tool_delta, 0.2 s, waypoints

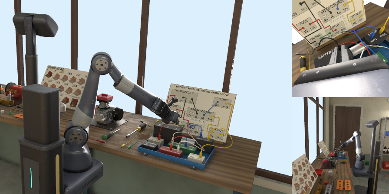R 203 530 1482, 54 57 62, 75 0 -66, 10. Base. Camera 674, 2 26 96, 100 -7 0

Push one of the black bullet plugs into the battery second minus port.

R490502506500500500490 B500500500
